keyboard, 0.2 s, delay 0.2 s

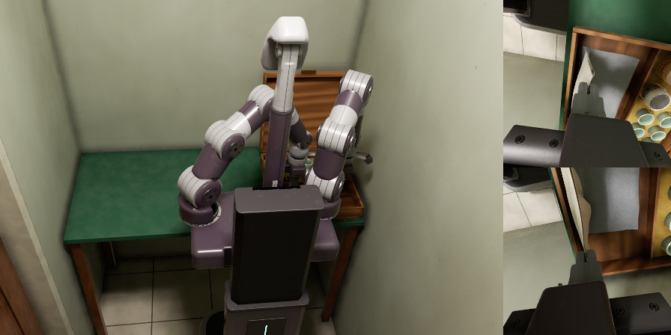R 394 1190 1279, 0 100 0, -12 0 99, 2. L 224 1190 1260, 0 100 0, -12 0 99, 2. Base. Camera 1350, 4 66 75, 100 -6 0

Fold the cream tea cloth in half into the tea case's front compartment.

R> a1 f8 w7 k1 x2 L> a1 f8 w8 k1 x2
